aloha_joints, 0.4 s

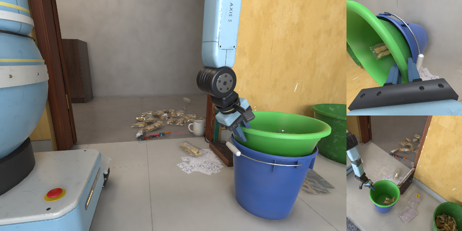R joints 9 93 3 87 -22 -36 -95, 821 -20 307, 58 17 -80, -77 -23 -60, 21. Camera 494 -542 534, 16 95 -28, 99 -17 0
[0.162, 1.627, 0.060, 1.522, -0.377, -0.628, -1.665, 0.23]

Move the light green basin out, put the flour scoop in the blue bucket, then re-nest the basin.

[0.165, 1.645, 0.065, 1.503, -0.375, -0.624, -1.673, 0.64]
